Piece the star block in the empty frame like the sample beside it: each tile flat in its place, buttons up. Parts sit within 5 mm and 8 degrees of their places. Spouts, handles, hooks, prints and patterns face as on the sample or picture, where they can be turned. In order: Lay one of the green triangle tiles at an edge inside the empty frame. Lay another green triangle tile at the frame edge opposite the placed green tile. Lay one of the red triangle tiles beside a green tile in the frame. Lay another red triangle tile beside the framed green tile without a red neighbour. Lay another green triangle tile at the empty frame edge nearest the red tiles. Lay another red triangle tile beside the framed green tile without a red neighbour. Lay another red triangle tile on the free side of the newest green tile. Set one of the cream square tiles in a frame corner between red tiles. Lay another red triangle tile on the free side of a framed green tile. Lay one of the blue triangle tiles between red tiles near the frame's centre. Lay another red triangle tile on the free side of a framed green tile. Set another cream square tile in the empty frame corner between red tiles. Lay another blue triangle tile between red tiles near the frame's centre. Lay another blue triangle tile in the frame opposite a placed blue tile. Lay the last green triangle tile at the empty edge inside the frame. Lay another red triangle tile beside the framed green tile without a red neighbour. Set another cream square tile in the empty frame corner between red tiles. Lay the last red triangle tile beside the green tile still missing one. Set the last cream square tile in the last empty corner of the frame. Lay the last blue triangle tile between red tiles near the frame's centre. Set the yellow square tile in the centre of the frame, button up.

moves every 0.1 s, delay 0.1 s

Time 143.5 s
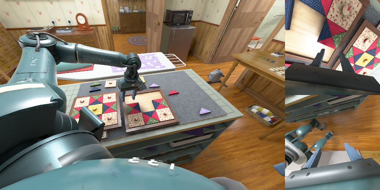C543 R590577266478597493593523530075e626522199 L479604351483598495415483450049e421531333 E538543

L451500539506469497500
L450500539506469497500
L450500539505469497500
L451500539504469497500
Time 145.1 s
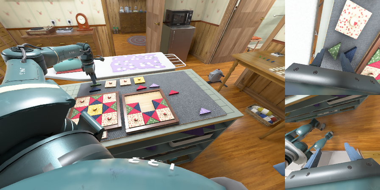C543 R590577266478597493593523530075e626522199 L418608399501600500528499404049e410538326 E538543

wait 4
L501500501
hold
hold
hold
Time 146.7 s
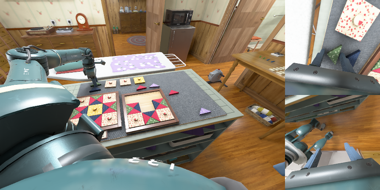C543 R590577266478597493593523530075e626522199 L419615398500600500529500404049e411539327 E538543

hold
L500500500500500500484
hold
hold
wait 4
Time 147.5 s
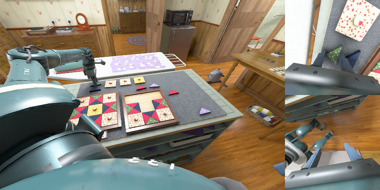C543 R590577266478597493593523530075e626522199 L419615398500600500529500404040e411539327 E538543

hold
hold
L500500500500500500496
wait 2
L500494499
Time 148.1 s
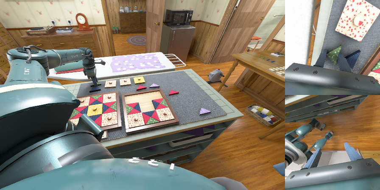C543 R590577266478597493593523530075e626522199 L419615398500600500529500404036e411539327 E538543

L500486499
L501479500500501500500
L503475499500504500500
L510477496499511500500
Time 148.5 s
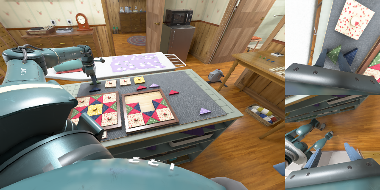C543 R590577266478597493593523530075e626522199 L419609398500600500529500404036e409539326 E538543

L518483492499520500500
L528491488500530500500
L535497486500538500500
L540500484500544500500
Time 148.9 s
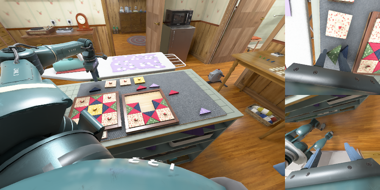C543 R590577266478597493593523530075e626522199 L426602395500600500501500400036e407538323 E538543

L542501483499545499500
L542500482499545499500
L542500483500546500500
L542500483500546500500
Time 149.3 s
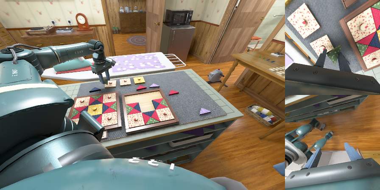C543 R590577266478597493593523530075e626522199 L443602388500600499440499420036e407538323 E538543

L541500483500545499500e509496506
L541500483500545499500e512495509
L542500482500546500500e513494510
L542500482499545500500
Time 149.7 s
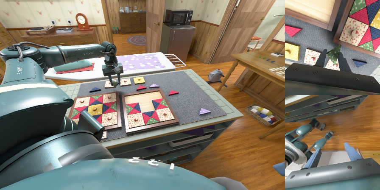C543 R590577266478597493593523530075e626522199 L461602381500600500403500475036e411537326 E538543

L541500483499545500500
L541500483500546499500
L541500483500546499500
L542499483500546500500
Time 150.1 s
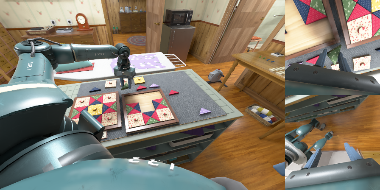C543 R590577266478597493593523530075e626522199 L481602373500600500413500549036e420535333 E538543

L541499483500544500500e526492513
L537498484500540500500
L532496487500535500500
L523497490499525500500
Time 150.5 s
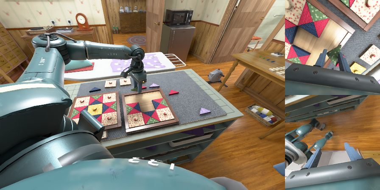C543 R590577266478597493593523530075e626522199 L496601367500600500452500588036e428532337 E538543

L514499494499515499500
L506500498500507499500
hold
hold
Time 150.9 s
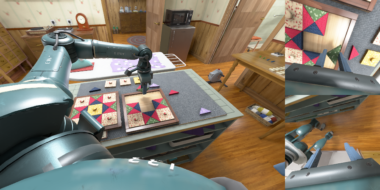C543 R590577266478597493593523530075e626522199 L503600364500600499477501597036e433532339 E538543

hold
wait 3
L499505500500501500500
L498511499
L498519499
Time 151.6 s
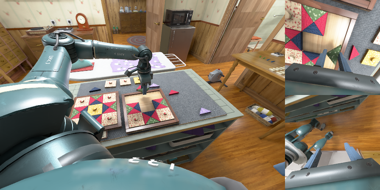C543 R590577266478597493593523530075e626522199 L502602364500600500477500597036e433532339 E538543

L499523500
L500522500
L500517500
L500511500
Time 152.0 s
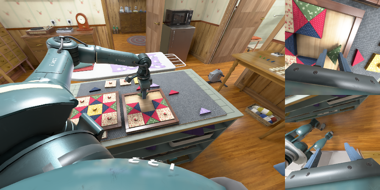C543 R590577266478597493593523530075e626522199 L502610363500600499478501597036e434535340 E538543

L500506500500500500510
L500502500500500500508
hold
hold
